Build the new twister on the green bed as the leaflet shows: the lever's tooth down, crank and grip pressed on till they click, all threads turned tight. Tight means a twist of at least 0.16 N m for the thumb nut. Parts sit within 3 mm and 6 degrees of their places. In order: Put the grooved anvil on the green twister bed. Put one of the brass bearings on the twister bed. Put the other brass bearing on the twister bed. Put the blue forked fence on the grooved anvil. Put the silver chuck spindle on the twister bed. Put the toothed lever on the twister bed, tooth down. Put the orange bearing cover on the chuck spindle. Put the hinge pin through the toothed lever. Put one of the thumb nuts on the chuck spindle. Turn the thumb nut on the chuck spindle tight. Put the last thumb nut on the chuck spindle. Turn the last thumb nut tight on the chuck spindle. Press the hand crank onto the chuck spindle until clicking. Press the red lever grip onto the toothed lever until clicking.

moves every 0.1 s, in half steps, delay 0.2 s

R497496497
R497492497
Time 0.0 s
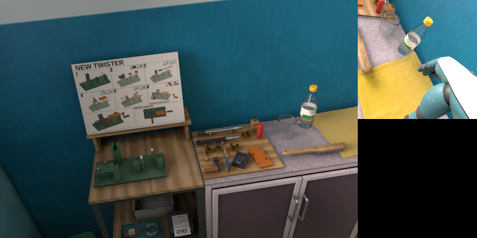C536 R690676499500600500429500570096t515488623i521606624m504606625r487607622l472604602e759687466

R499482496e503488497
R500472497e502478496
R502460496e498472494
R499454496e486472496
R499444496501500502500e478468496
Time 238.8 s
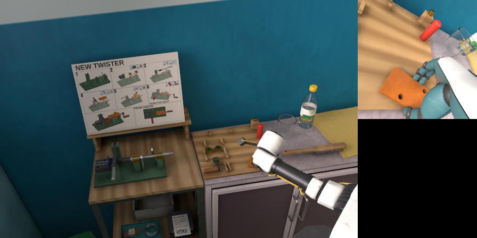C536 R574722472501600499524500597051t515513624i523579625m506579625r490542556l478541551e614678382

R501496489500480500500
hold
hold
hold
hold
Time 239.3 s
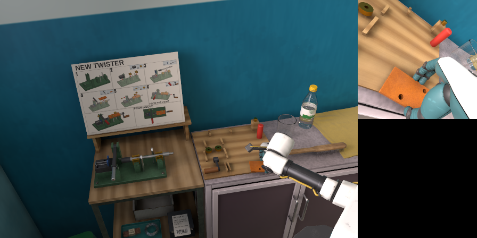C536 R574722469500600500504500600051t515513624i523579625m506579625r490542556l478541551e624677381

hold
R497498500
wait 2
R497498500t500509500i500496500m500496499
Rt500503500i500499500m500498500
Rt500499500i500501500m500501500
Rt500497500i500504500m500504500
Rt500496500i500505500m500506500
Rt501494500i500507500m500509500r500500503l500500503
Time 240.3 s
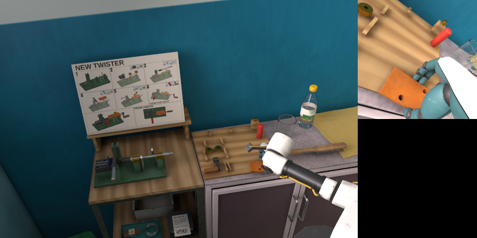C536 R574722469500600500504500600054t514511624i523580625m506580625r490542556l478541551e623677381

Rt501497500m500508500r500499504l500499503
Rm500506500r500498507l501498506
Rm500504500l500499503
Rm500502500r500499505l500500503
Rm500501500r500500502l500500502
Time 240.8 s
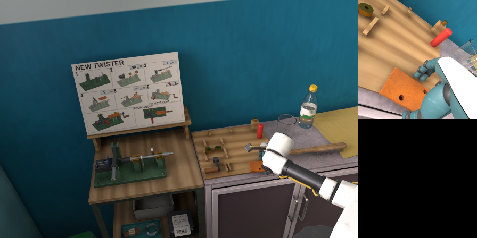C536 R574722469500600500504500600067t515506624i524587625m506589625r490541562l478540556e623677381

Rr500500502
Rm500499500l501499502
hold
R499498498503500500500m500498500
R499500496507500499500m500497500
R500502494513500499500
R501502492514500498500
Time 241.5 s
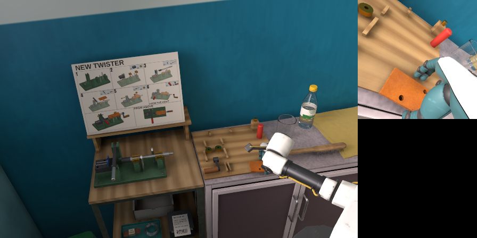C536 R574722470500600501504499600067t515506624i524587625m506590625r490540566l479539559e623677381

R502502493513500499500
hold
hold
hold
Rt500506500i500495500m500495500
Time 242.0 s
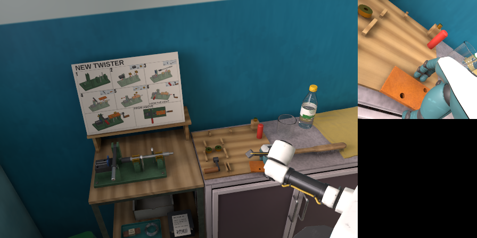C536 R574723469501600510504490599066t515506624i524587625m506587625r490540566l479539559e624678377

hold
Ri500495500m500495500
Rt500504500i500495500m500495500
Rt500504500i500495500m500495500
Rt500499500i500495500m500495500
Ri500501500m500495500
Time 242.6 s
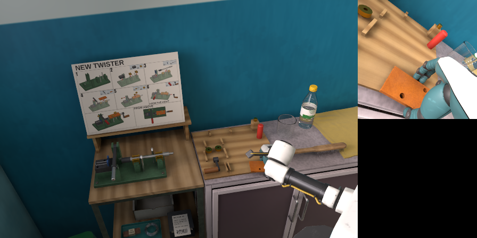C536 R574723469501599510504490599055t515511624i524581625m506583625r490540566l479539559e624678377

Rt500510499i500496499m500496499r500500499l500500499
Rt501523497i499491499m500492498r500500497l500500498
Rt502531494i499486498m500488497l501500497
Ri499486498r500500497
Rt502530494i499484498m499485497r500500497l501501497
Rt502529494r500500497
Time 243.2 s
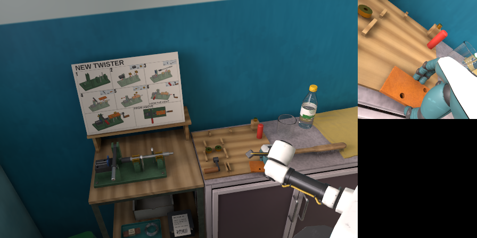C536 R574723469501599510504490599051t515514624i524580625m507580625r490540563l479539557e624678377

Rr500500497l500500498
Rr500500497l500500498
hold
R499490498
R497474497r499501498l500501498
R493456501
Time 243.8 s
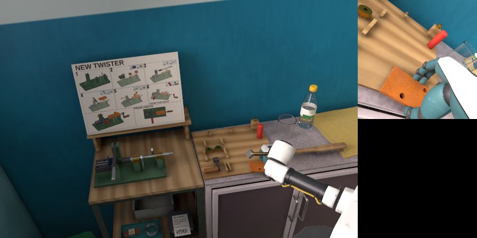C536 R574722469501600510504490599050t515514624i524579625m506579625r491540558l479540553e624678377

R484442506502502499500
R465432515502504499500t503530493r500502499l500501499
R439430524501508502500
R414428536501510502500
R400430540500510500500
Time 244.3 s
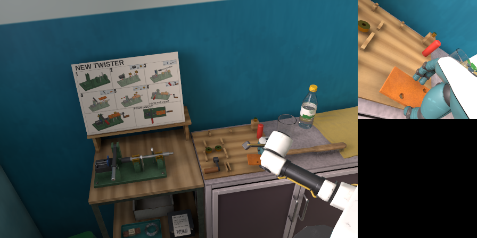C536 R570712471501599510506490599050t515513624i524579626m506579625r490542556l478541551e622678380

R398434542500510500500
R403438538500508500500
R416444532500508500500
R430452524
R455466516
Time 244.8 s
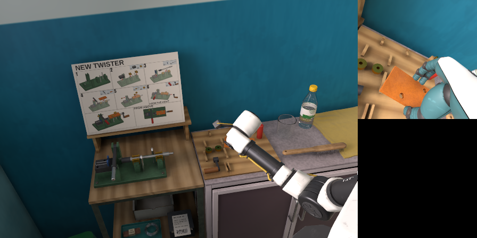C536 R547697481501600510514490599050t516514624i524579626m506579625r490542556l478542551e591676388

R478480506
hold
R500492497501502502500
Rt501530493r500501500
hold
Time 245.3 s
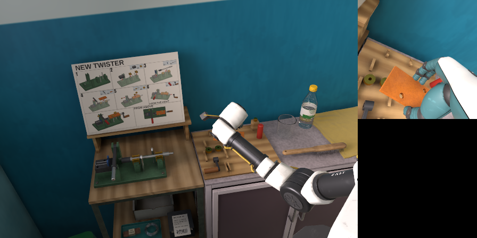C536 R539693484502600510515490598050t516514624i524579626m506579625r490542556l478542551e578670392

hold
hold
R502494496
hold
hold
R500492494
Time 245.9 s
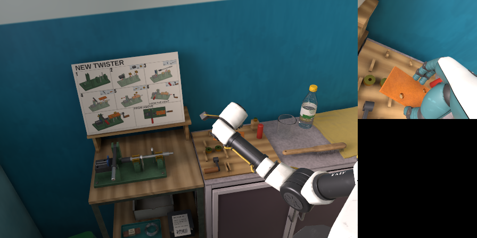C536 R539693484501600510516490598050t515514624i524579626m506579625r490543556l478542551e579671392

hold
hold
R500494497 B500500501
B503500509
B509499525
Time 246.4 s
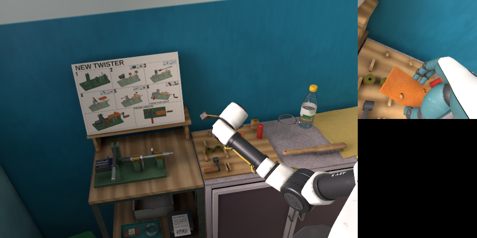C536 R539692484501600510516490598050t515514624i524579626m506579625r490543556l478542551e579671391

B515499542
B519499555
R493498501500500497500 B522499563
B523499567
B522499565
